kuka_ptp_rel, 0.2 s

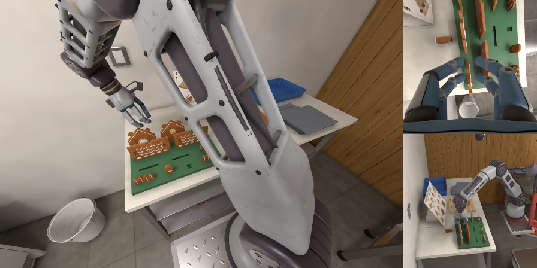R joints -30 32 89 -18 74 -137, 795 212 186, -3 -37 -93, -100 10 0, 19, tips 18 -18 147, 18 18 146, -18 18 147, -18 -18 146. Torso joints 406. Base. Camera 290 159 531, 67 -27 -69, -38 -93 0

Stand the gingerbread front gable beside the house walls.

PTP_REL {A1 -1.79, A2 1.84, A3 -1.73, A4 0.48, A5 -1.11, A6 -1.34}
GRIP(19.5)
